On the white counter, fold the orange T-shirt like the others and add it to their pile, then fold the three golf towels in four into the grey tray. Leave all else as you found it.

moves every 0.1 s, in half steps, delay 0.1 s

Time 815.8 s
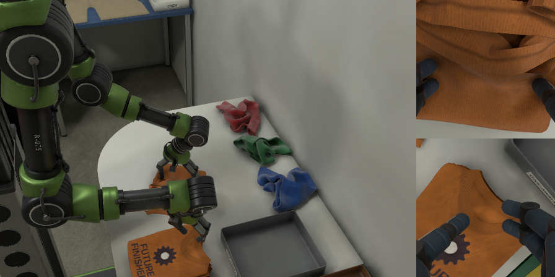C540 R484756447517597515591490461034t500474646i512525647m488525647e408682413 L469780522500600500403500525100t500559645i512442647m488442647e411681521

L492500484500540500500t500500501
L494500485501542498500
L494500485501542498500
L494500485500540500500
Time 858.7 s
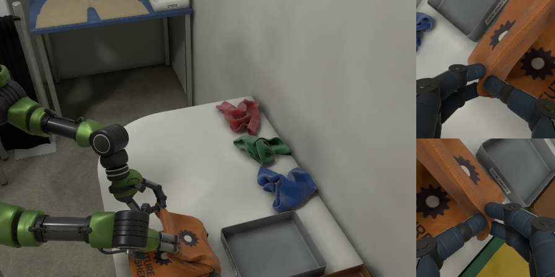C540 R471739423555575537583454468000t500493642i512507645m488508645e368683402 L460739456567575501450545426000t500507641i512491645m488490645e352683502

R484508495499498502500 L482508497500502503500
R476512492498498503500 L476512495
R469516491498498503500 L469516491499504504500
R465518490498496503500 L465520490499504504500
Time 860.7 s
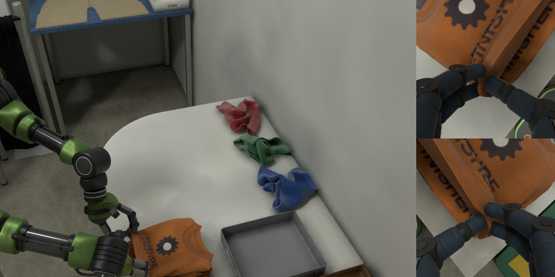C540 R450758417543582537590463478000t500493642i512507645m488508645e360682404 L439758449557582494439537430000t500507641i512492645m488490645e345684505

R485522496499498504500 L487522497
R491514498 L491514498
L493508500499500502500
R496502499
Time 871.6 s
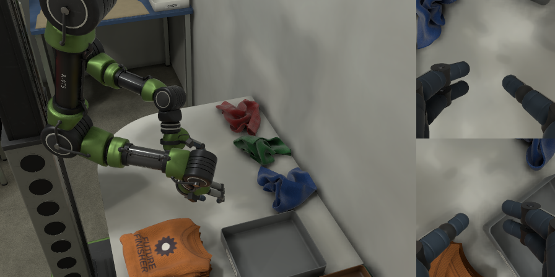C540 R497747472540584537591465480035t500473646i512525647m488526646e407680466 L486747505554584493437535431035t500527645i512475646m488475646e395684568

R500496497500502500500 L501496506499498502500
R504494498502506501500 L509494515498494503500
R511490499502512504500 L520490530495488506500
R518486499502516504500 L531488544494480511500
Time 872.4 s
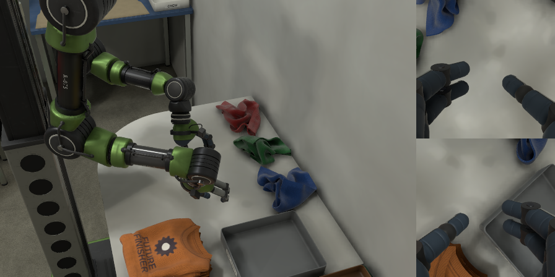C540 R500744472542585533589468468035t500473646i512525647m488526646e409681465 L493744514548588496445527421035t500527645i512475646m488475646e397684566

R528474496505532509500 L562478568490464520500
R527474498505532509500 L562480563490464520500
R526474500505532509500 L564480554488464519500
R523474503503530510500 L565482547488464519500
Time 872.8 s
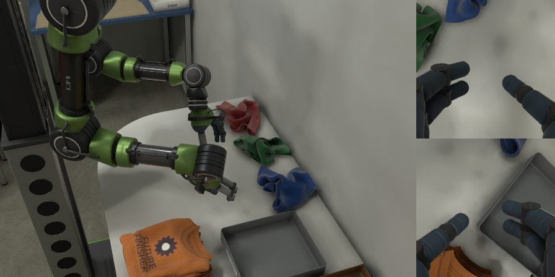C540 R505741471543586528585473454035t500473646i512525647m488526646e412682465 L501742524540592499458517411035t500527645i512475646m488475646e405683564

R522474504503530510500 L567482541490464520500
R519474505504530508500t500501500m500499500 L568482532491464518500
R518476506504528508500 L569484528494462518500t500499500
R517476508505528509500 L570484524494464518500t500499500
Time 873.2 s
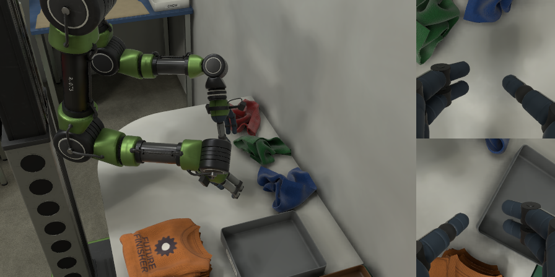C540 R510736471542588522575480437035t500473646i512525647m488526646e414682464 L514739532527596500478506403035t500527645i512475646m488475646e417682563

R517476508505526509500i500499500 L569484522495464516500t500496499i500503499m500503499
R515476507505526509500t500501500 L568484520495464516500t500501500i500499500m500500501
R515476507504526508500m500499500 L568486517495464516500t500496499i500503499m500504499
R515476507504528508500t500501500m500499500 L569488515495464516500t500500501i500500501m500501501
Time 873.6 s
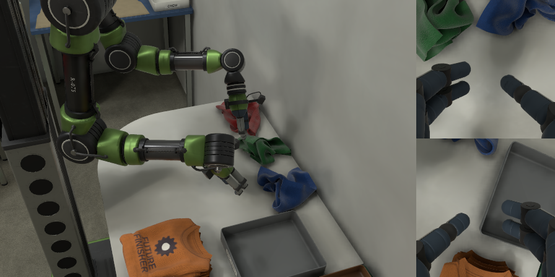C540 R513732472540590518566485426033t500474646i512525646m488525646e416682463 L525737536517598502499502400032t500525645i512476646m488476646e430678562

R514478505504526508500i500499500 L567488514495464516500t500496499i500502500m500503499
R511478506503526510500t500501500 L565490510495466516500t500501501i500500501m500500501
R509480505504522508500i500499500m500499500 L558490507496468515500m500499500
R508482506502520507500 L550492503496474512500
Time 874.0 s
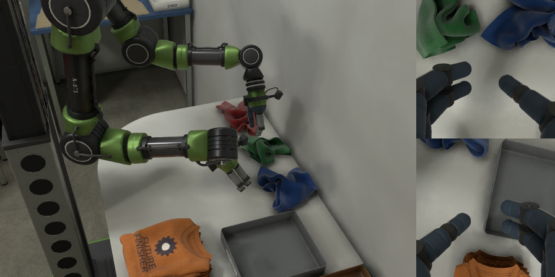C540 R515729473539591514556489418032t500475646i512524646m488524646e418683462 L535735538508600502517500401028t500523645i512477646m488478646e443672562

R505488504502516504500 L539494502497480508500
R503490502502510504500 L527494501498486506500
R499494502502506501500
hold
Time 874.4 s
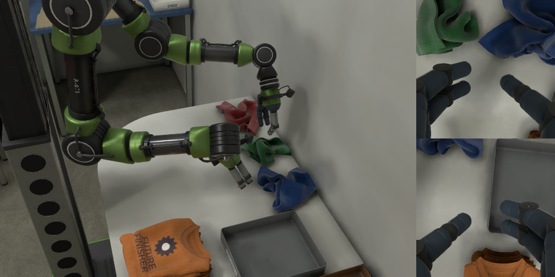C540 R517727473536593511546493411030t500476646i512523646m488523646e419683462 L544734538500600500532500405031t500524646i512477647m488477647e453667562

R497498500
hold
hold
R499502502 L499502502
R499512502e503514500 L497512500e502512501
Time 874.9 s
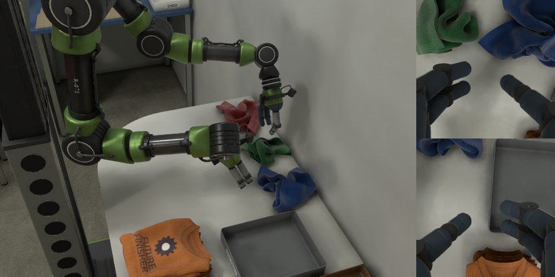C540 R517726473536593511545493411030t500476646i512523646m488523646e419683462 L545734538500600500533500406031t500524646i512477647m488477647e454666562

R497526500e503528500 L497526500e502528501
R497542500e503544500 L497542500e500544500
R497556500e503552500 L497556500e503550500
R497564500e503556500 L499562502e503552500
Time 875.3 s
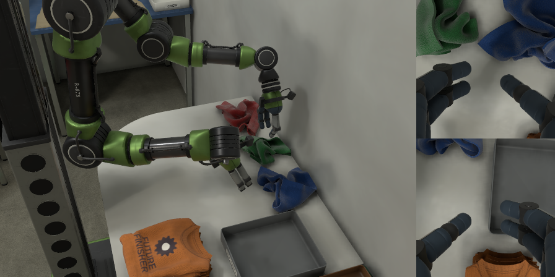C540 R517730473536593511545493411030t500476646i512523646m488523646e419686462 L545738538500600500533500406031t500524646i512477647m488477647e454669562

R497564500e503556500 L499562502e503554500
R497558500e503556500 L497558500e503554500
R497554500e503556500 L497556500e502554501
R497554500e503556500 L497556500e503554500
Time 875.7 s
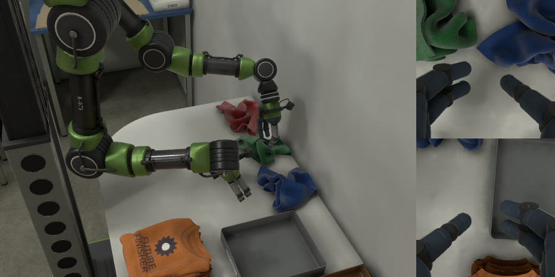C540 R517741473536593511545493411030t500476646i512523646m488523646e419696462 L545748538500600500533500406031t500524646i512477647m488477647e454679562

R497554500e503556500 L497554500e502554501
R497554500e503556500 L497554500e502554501
R497554500e503556500 L497554500e500554500
R499552502e503556500 L497552500e500554500
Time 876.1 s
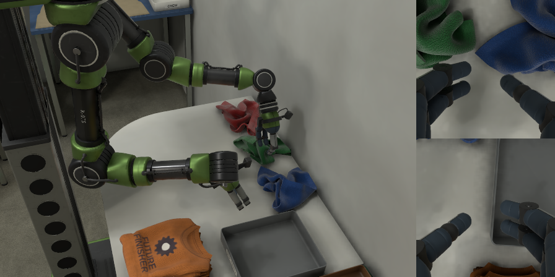C540 R517750473536593511545493411030t500476646i512523646m488523646e419705462 L545758538500600500533500406031t500524646i512477647m488477647e454688561

R499550502e503556500 L497550500e500554500
R499544502e506556499 L499542502e500554500
R497530500e506546499 L499530502e500544500
hold
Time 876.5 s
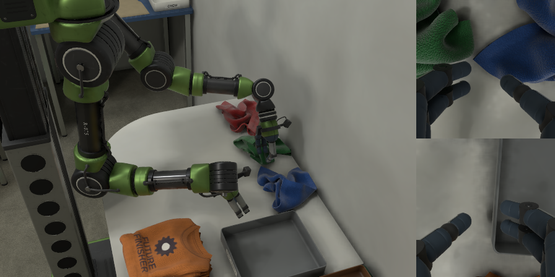C540 R517759473536593511545493411030t500476646i512523646m488523646e419714462 L545766538500600500533500406031t500524646i512477647m488477647e454697561

hold
L497500500
hold
hold
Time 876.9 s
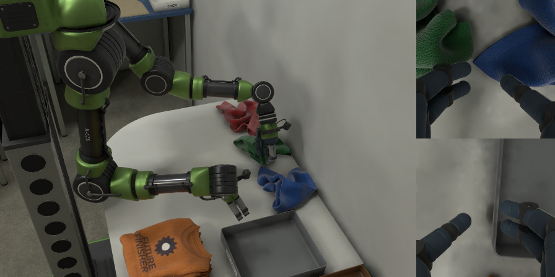C540 R517761473536593511545493411030t500476646i512523646m488523646e419717462 L545768538500600500533500406031t500524646i512477647m488477647e454700562

hold
L498506499500498500500t500499500i500501500m500501500
L498512496500496500500
L499522492501492498500t500495498i500503499m500503499
L500530490503490500500t500499500i500501500m500501500
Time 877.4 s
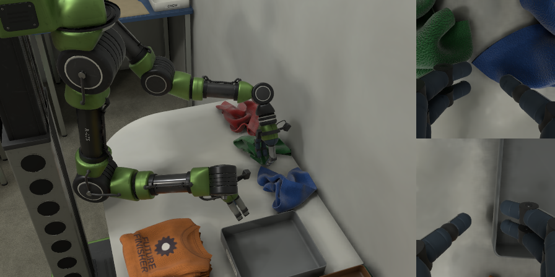C540 R517761473536593511545493411030t500476646i512523646m488523646e419717462 L545770538500600500534500406029t500524646i512477647m488477647e454700561

L500534490503488500500t500496499i500503499m500502499
L502534491503486500500t500500501i500501500m500501500
L500532493502486501500t500496499i500503499m500503499
L499530494502488501500t500501501i500500501m500501501
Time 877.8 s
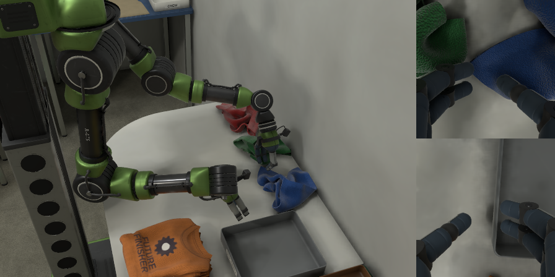C540 R517761473536593511545493411030t500476646i512523646m488523646e419717462 L546775536499600502541502409024t500521645i512479646m488479646e454700560

L497526498m500500501
L497524500
L497520500t500501500
L497518500
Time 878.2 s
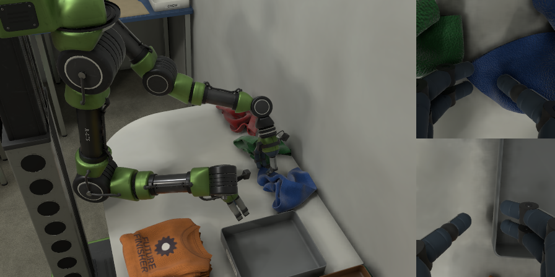C540 R517761473536593511545493411030t500476646i512523646m488523646e419717462 L546780536499600502545503411025t500521646i512479647m488479647e456699559

L497514500
L499510502
hold
hold
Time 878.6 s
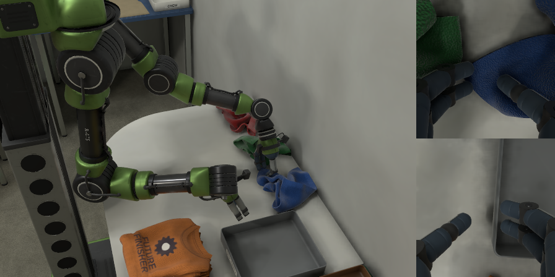C540 R517761473536593511545493411030t500476646i512523646m488523646e419717462 L546782535499600502545502411025t500521645i512479647m488479647e457698559

Li500500499
Lt500501500
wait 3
L497502500t500498499i500501500m500503499
L498504496t500490496i500507498m500509497
Lt500480492i500515495m500516494
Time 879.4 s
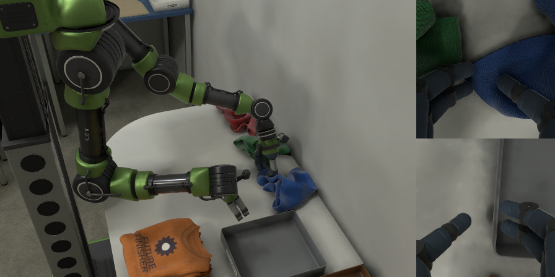C540 R517761473536593511545493411030t500476646i512523646m488523646e419717462 L546782536499600502545502411024t500521645i512480646m488480646e457698559

L499502494t500473486i500522491m500522491
Lt500479489i500518493m500518493
L501498496t500489496i500511497m500511497
Lt500495500i500505500m500507499
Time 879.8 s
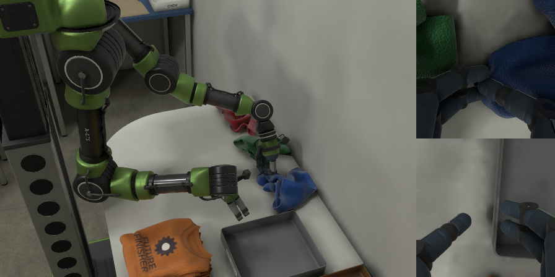C540 R517761473536593511545493411030t500476646i512523646m488523646e419717462 L546783535499600502545503411000t500501637i512495641m488495641e458697559

L500498497t500498501i500503500m500504500
Lt500501502i500501501m500502500
Lt500503503i500499501m500500501
Lt500503503i500498501m500499501
L498500499t500505503i500497501m500498501
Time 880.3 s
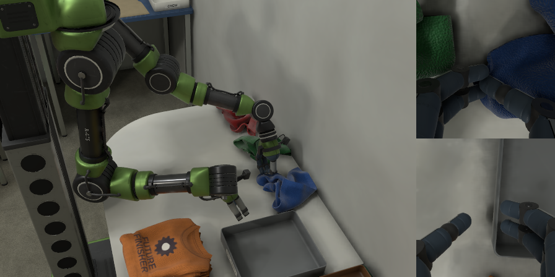C540 R517761473536593511545493411030t500476646i512523646m488523646e419717462 L546782534499600502545503411000t500503641i512494644m488495644e458697559

Lt500508504i500495502m500494502
Lt500511504i500493502m500492502
Lt500509503i500494502
Lt500508502i500494502m500493502
Lt500504501i500497501m500497501
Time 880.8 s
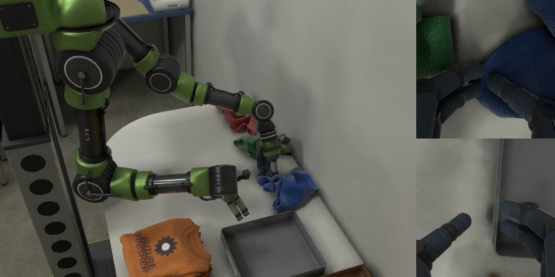C540 R517761473536593511545493411030t500476646i512523646m488523646e419717462 L547782534499600502545502411003t500510644i512489645m488490645e459697558

Lt500498500i500502500m500501500
L497504500t500492497i500506498m500506498
Lt500487494i500510496m500510496
Lt500489495
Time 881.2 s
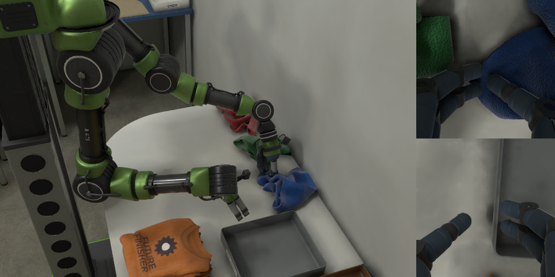C540 R517761473536593511545493411030t500476646i512523646m488523646e419717462 L547782534499600502545502411000t500508643i512490645m488491645e459697558

Lt500496499i500503499m500504499
Lt500501501i500499501m500500501
Lt500498500i500502500m500502500
Lt500498500i500502500
Lt500493497i500506498m500506498
Li500507498m500507498
L497502500t500485491i500512494m500513494
Lt500480486i500517491m500518490
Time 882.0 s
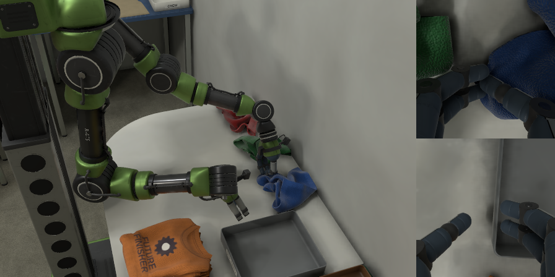C540 R517761473536593511545493411030t500476646i512523646m488523646e419717462 L547783534499600502545503411000t500503642i512495644m488495644e459696558

Lt500479486i500517491
Lt500482488
Lt500484490
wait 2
L491492498
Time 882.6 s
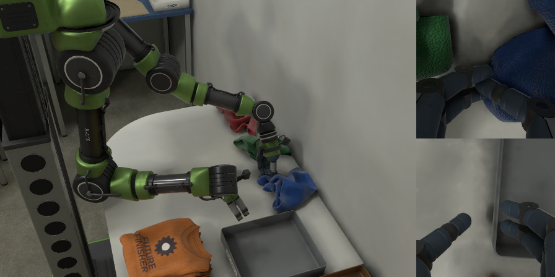C540 R517761473536593511545493411030t500476646i512523646m488523646e419717462 L547783534499600502545503411000t500498639i512498642m488498643e459696558

L485482496
L479474494
L479470494m500516492
L476470495t500509506i500496504m500496504
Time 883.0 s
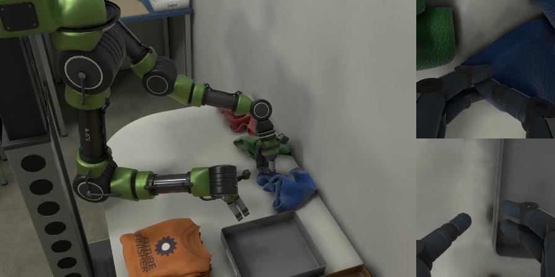C540 R517761473536593511545493411030t500476646i512523646m488523646e419717462 L545780533499600502545503411000t500498639i512498643m488498643e456699558

L479472494t500507506i500497504m500497504
L485480496t500505505i500499503m500500503
Lt500499500i500503499m500504499
Lt500493496i500508496m500509496
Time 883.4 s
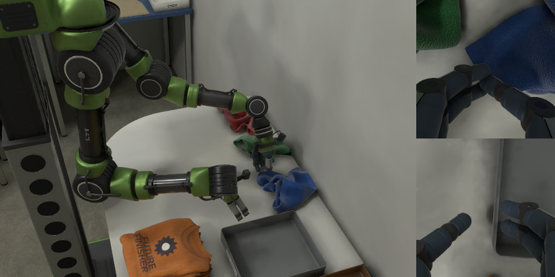C540 R517761473536593511545493411030t500476646i512523646m488523646e419717462 L542777532499600502545503411000t500502644i512496646m488496647e451702559

Lt500499500i500503499m500503499
Lt500501501i500501500m500501499
Lt500502501
L500498500t500503501i500499500m500499500
L504496501500502500500t500504501i500498500m500498500
L508494499t500513502i500490501m500490501
L511494499500504500500t500509502i500495501m500495501
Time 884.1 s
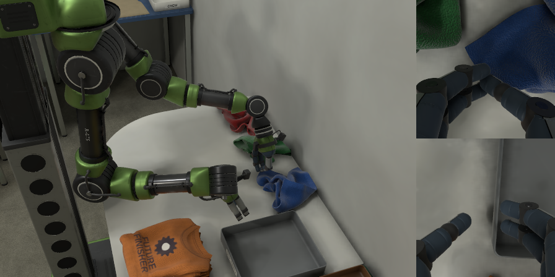C540 R517761473536593511545493411030t500476646i512523646m488523646e419717462 L542776532499600502544503410000t500503643i512496646m488496646e451702559

L510494497t500511501i500490500m500490500
L508494499498504499500t500503500i500498500m500497500
L508494499498504499500t500509500i500491500m500490500
L510494500t500502500i500497500m500497500
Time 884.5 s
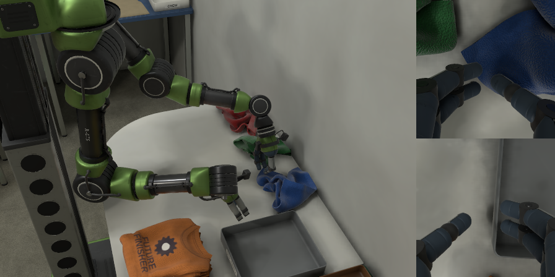C540 R517761473536593511545493411030t500476646i512523646m488523646e419717462 L544776532499600502543503410011t500515645i512487647m488487647e453701558

L511494499500504500500t500508501i500491500m500492500
L510494497t500501501i500498500m500498500
L510494497500504500500t500508500i500492500m500492500
L510494497t500501500i500499500m500499500
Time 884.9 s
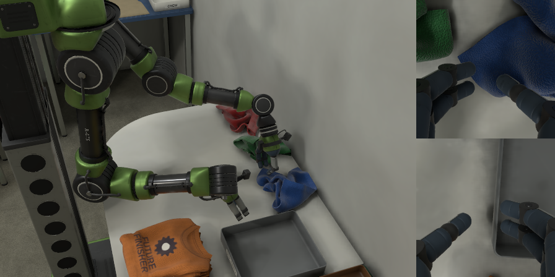C540 R517761473536593511545493411030t500476646i512523646m488523646e419717462 L546775531499600502541502409024t500521646i512480647m488481647e456699558

L508494499498504499500t500508500i500492500m500492500
L508494499t500506500
L507494500
L504496501500502500500
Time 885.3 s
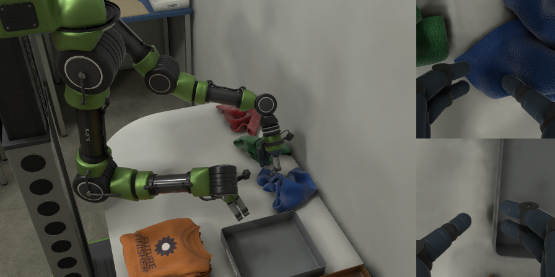C540 R517761473536593511545493411030t500476646i512523646m488523646e419717462 L548774531499600501539502408037t500528646i512474647m488474647e458697558

hold
hold
hold
L497504500
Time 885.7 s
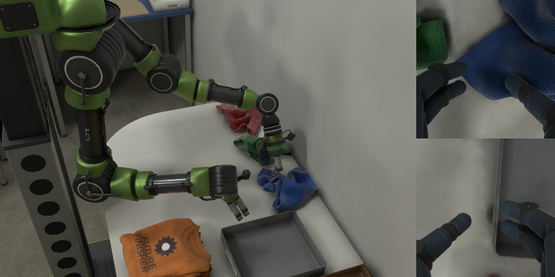C540 R517761473536593511545493411030t500476646i512523646m488523646e419717462 L549774531499600501538502408041t500530646i512472647m488472647e459696558

L497512500
L497520500
L497526500
L497528500
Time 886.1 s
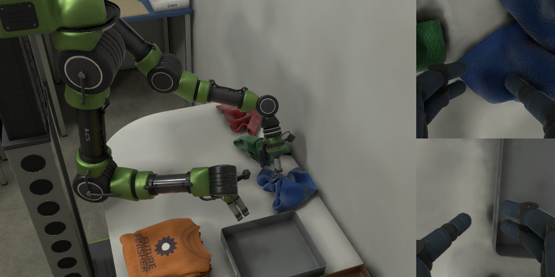C540 R517761473536593511545493411030t500476646i512523646m488523646e419717462 L549776531499600502538502408041t500530646i512472647m488472647e460695558

L499528502
L497526500
L497522500
L497514500
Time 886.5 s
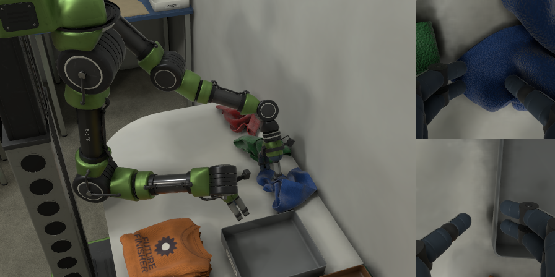C540 R517761473536593511545493411030t500476646i512523646m488523646e419717462 L549781531499600501538502408040t500529646i512472647m488472647e463693557

Lt500501500
hold
hold
Lt500503501
hold
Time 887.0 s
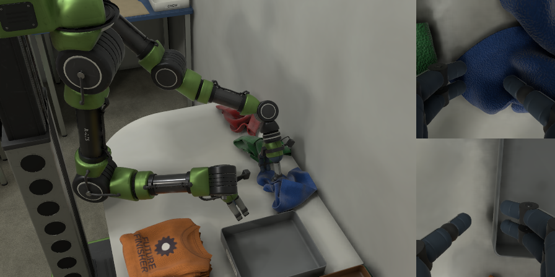C540 R517761473536593511545493411030t500476646i512523646m488523646e419717462 L549781531500600501538501408039t500528645i512472647m488472647e464692557

Lt500501501i500501500m500501500
L494508501
Lt500498500i500504499m500504499
L496508499t500488497i500511497m500511497
Lt500480494i500517495m500517495
Lt500483494i500515496m500515496
Lt500493499i500507499m500507499
